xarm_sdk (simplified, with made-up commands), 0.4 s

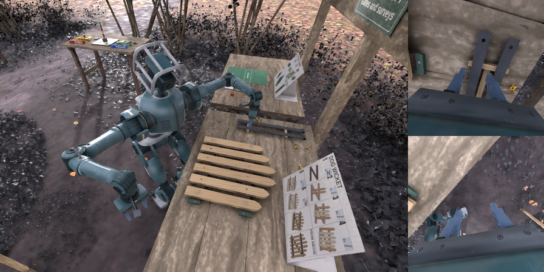R 426 -449 141, -1 0 -100, -1 -100 0, 64. L 381 448 72, 0 0 -100, -50 87 0, 47. Base. Camera 876 -546 922, -50 54 -68, 72 70 2
right.set_servo_cartesian([425.6, -449.0, 141.2, 179.9, 0.3, -0.6])
right.set_gripper_position(497)
left.set_servo_cartesian([381.3, 448.0, 71.7, -179.9, 0.0, -149.9])
left.set_gripper_position(366)
base.move(0.0, 0.0, 0.0)

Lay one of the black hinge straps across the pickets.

right.set_servo_cartesian([426.0, -448.2, 141.2, 179.9, 0.3, -0.6])
left.set_servo_cartesian([391.2, 454.1, 69.7, -179.9, 0.0, -149.9])
base.move(0.1, 0.0, 0.0)
